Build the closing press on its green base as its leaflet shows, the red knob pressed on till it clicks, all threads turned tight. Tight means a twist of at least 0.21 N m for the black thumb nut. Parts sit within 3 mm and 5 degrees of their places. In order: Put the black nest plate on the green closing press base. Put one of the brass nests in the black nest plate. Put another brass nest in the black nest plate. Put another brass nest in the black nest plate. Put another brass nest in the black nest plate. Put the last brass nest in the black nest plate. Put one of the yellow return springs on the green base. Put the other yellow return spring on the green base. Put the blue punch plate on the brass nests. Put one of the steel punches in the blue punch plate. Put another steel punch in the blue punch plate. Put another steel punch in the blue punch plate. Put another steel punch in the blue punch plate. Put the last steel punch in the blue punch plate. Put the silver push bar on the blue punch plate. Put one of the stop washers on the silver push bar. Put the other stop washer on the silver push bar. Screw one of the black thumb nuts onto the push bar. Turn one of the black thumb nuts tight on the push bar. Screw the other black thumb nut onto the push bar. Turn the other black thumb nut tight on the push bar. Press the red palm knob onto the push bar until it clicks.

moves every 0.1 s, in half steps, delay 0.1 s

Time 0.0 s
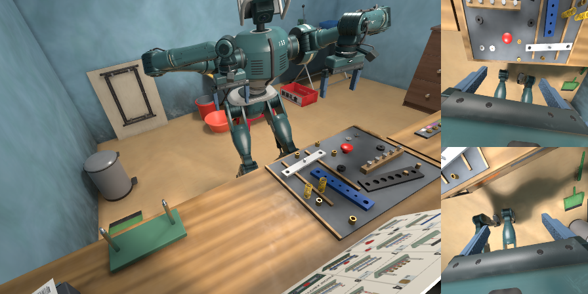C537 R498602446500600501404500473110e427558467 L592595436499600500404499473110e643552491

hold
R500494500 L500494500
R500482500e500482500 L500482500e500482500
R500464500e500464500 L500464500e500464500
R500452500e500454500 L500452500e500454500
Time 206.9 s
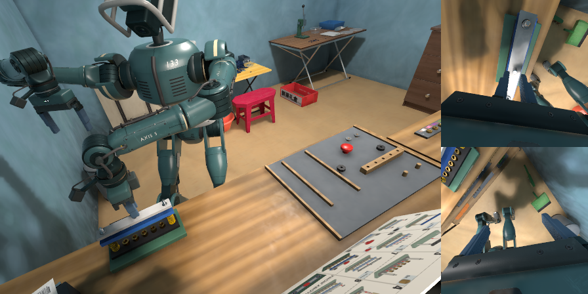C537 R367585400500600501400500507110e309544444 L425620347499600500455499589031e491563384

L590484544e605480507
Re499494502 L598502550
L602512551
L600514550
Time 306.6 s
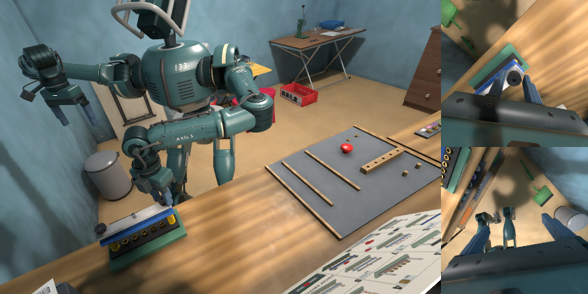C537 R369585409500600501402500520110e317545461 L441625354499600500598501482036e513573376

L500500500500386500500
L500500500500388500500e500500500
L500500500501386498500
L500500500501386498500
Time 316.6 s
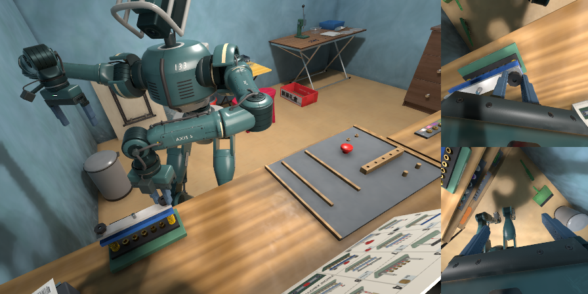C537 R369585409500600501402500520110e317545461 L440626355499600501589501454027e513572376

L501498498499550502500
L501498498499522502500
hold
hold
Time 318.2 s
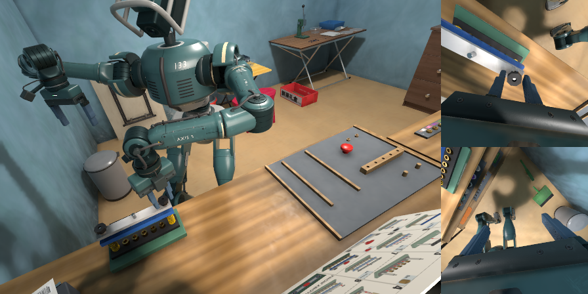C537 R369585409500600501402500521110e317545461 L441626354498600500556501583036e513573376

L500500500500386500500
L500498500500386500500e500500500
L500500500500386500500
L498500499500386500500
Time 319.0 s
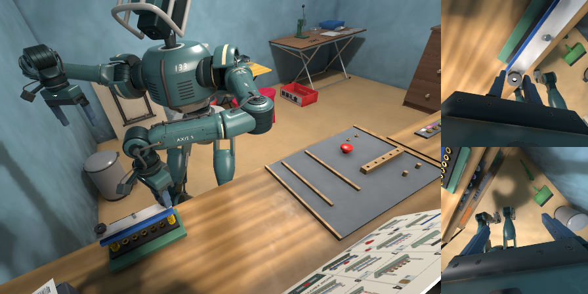C537 R369585409500600501402500521110e317546461 L440626354499600500412499548036e513575376

L500500500502386501500e498500499
L501502498501384498500
L500500500501386498500
L499500502500392500500
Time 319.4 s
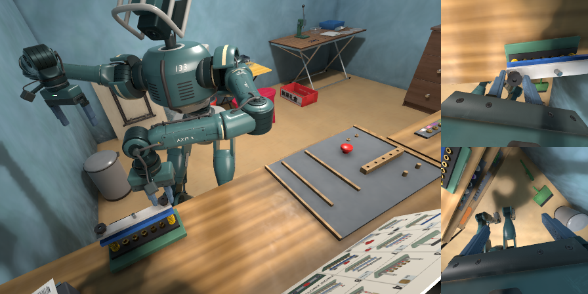C537 R369585409500600501402500521110e317546460 L440625354499600500410499457036e513575376

L500500500500420500500
L500500500500452500482e502496501
L500500500500480500500
L500500500500496500500
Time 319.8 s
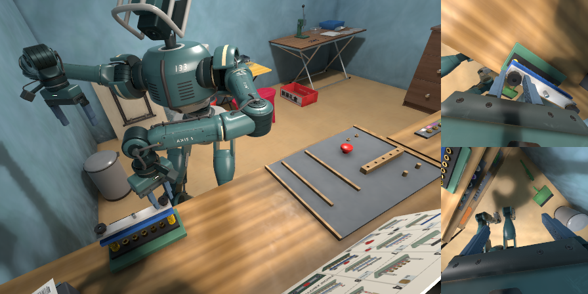C537 R369585409500600501402500520110e317545461 L440625354499600500434500425029e513575376

hold
hold
hold
hold
L500502500500546500500
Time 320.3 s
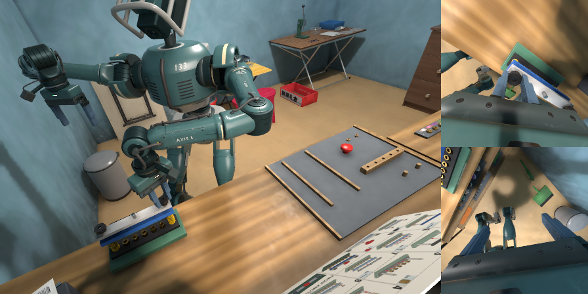C537 R369585409500600501402500521110e317545461 L440625354499600500434500425027e513575376

L500502500500590500500
L500502500500610500500
L500502500500612500500e503494499
Re500500500 L500502500499612502500
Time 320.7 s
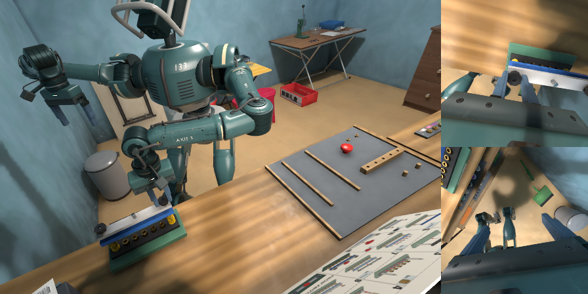C537 R369585409500600501402500521110e317546460 L440625354499600500402499478027e513575376

L500502500499612502500
L500502500499614502500
L500502500500614500500
L500502500500614500500
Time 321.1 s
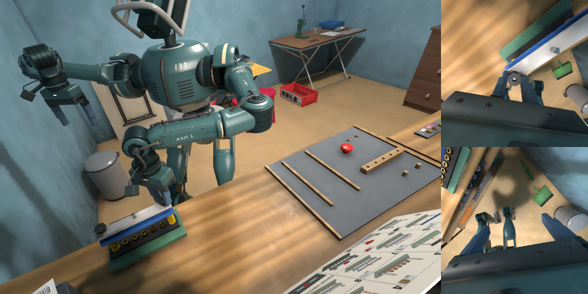C537 R369585409500600501402500520110e317545461 L440625354499600500424499565027e513573376

L502502501500614500500
L502502501500614500500
L500502500500614500500
L500502500500614500500e500494500
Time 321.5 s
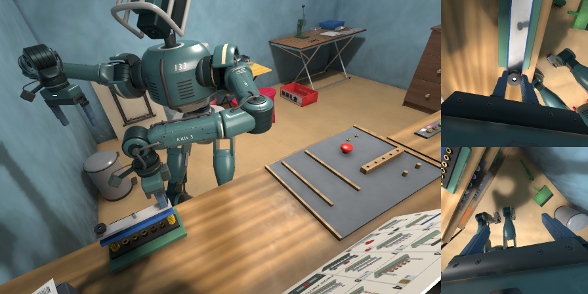C537 R369585409500600501402500521110e317545461 L440625354499600500497500600027e513574376

L500502500500614500500
L502502501500614500500
L502502501500614500500
L500502500500614500500
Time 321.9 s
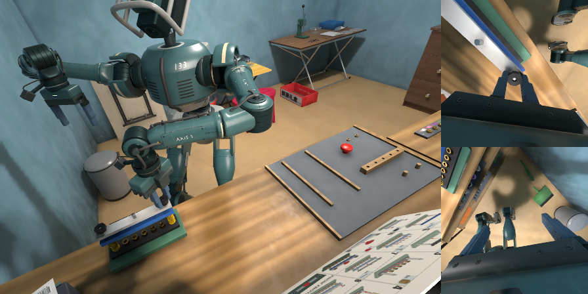C537 R369585409500600501402500521110e317545461 L440625354499600500573501569027e513573376

L501502498500614500500e502494501
Re500502500 L501502498500614500500
L501502498500614500500
L501502498500614500500e503496499
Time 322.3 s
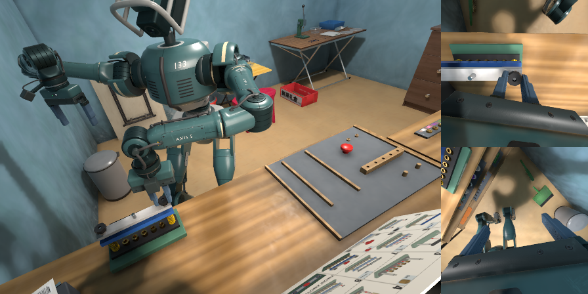C537 R369585409500600501402500521110e317545461 L440625354499600500600501503027e513573376

Re500500500 L500502500499608502500
L500502500500580500500e502498501
L500502500500550500500
L501502498500522500500
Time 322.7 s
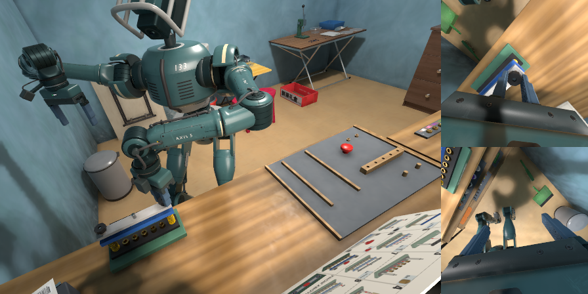C537 R369585409500600501402500520110e317545460 L440625354499600500580501440027e513572376

hold
hold
L500502500500498500510
L500502500500488500509
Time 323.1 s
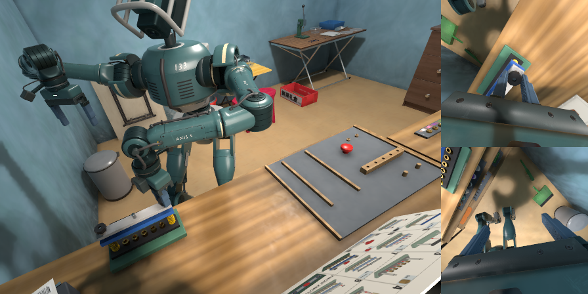C537 R369585409500600501402500520110e317545461 L440625354499600500576501435027e513572376

L500502500502452501500
L500498500500414500500
L500498500500392500500e502498501
L500500500500386500500
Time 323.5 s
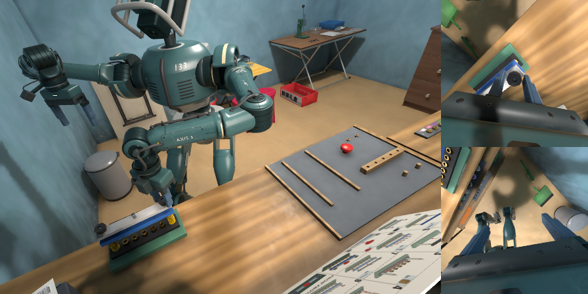C537 R369585409500600501402500520110e317545461 L440626354499600500598501483036e513573376

L500500500500386500500
L500500500500388500500e500502500
L500498500500388500500
L500500500501386498500
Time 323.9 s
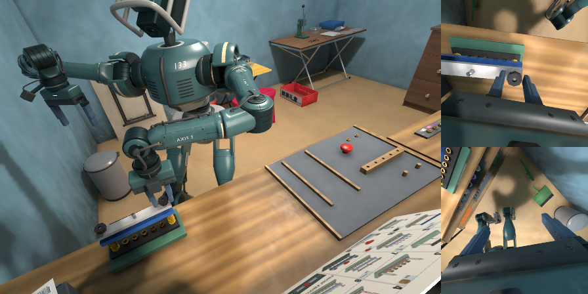C537 R369585409500600501402500521110e317545461 L440626354498600500585501553036e513573376

L500502500501386498500e500500500
L500500500500386500500
L500498500500386500500
L500500500500384500500e500500500
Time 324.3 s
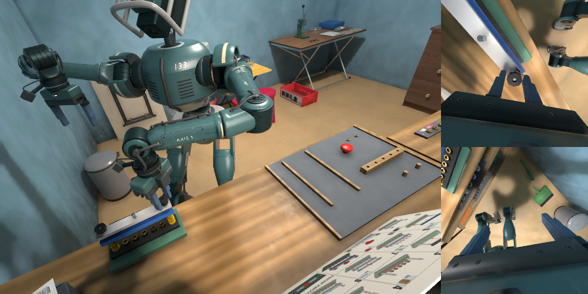C537 R369585409500600501402500520110e317545461 L440626354499600500508500600036e513574376

L500502500500386500500
L500500500500388500500
L500500500502388501500
L500500500500384500500e500500500
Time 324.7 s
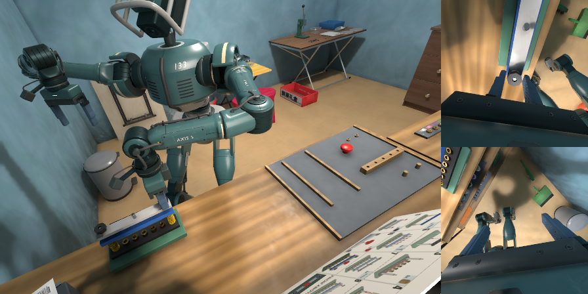C537 R369585409500600501402500520110e317545461 L440626354499600500440499580036e513575376

L500500500501386498500
L500500500500386500500
L500500500500386500500e500504500
L502500501500386500500
